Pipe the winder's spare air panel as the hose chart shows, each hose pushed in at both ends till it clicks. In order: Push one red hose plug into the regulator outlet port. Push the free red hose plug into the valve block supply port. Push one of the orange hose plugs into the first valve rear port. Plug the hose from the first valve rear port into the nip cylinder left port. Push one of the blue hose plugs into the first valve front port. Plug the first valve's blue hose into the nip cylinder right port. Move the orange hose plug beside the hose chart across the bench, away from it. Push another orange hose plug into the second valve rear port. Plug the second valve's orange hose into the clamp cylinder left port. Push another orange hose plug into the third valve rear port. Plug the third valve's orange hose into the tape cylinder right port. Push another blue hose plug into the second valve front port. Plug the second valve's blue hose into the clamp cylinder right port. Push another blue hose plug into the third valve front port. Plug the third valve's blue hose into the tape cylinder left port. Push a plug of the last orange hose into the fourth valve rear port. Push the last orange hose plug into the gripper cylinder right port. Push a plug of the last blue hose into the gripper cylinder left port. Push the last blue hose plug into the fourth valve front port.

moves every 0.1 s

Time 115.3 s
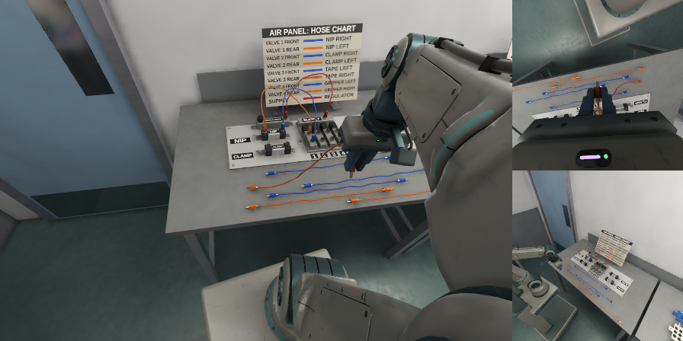C550 R554596329498599515400498498013e524527238

R548526547516497499500
R535531555516497499500
R524534559516497499500
R513535563515497499500
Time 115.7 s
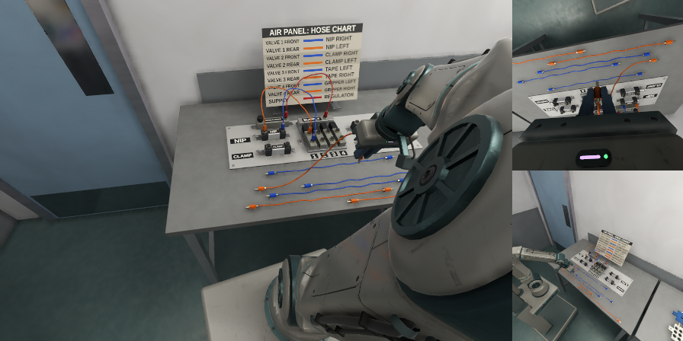C550 R566609351497594535400499493013e529522256

R507535564514497500500
R503535565514497500500
R502535566513497500500
R502533566512498500500
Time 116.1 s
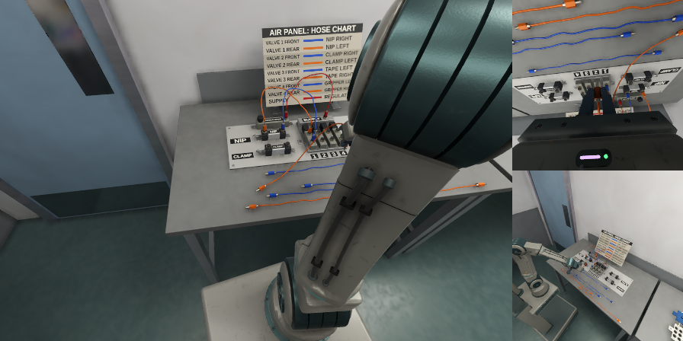C550 R567623377494586551401499489013e531522283

R501531566512498500500
R500528567511498500500
R498524567510498500500
R496518565508499501500
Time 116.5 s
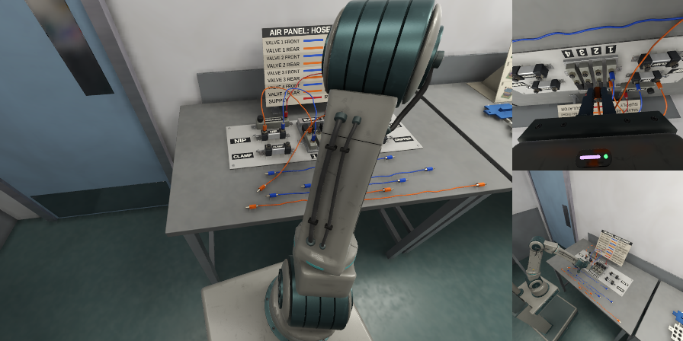C550 R567633404491578562401500486013e532529310

R494512559506499501500
R494512549
R494516539
R496520527
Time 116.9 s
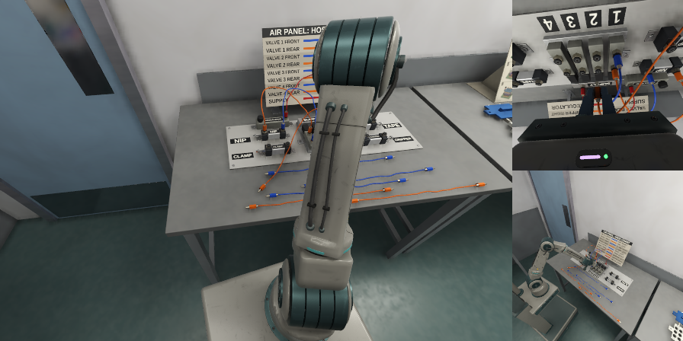C550 R564638422490576565401499486013e533537325

R498519517
R500512507
R500505502
hold
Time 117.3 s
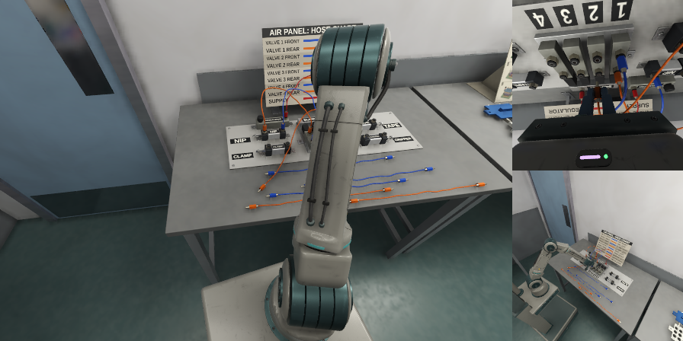C550 R564642425490575565401499486013e534541330

hold
hold
hold
R499500500
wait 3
R497506503
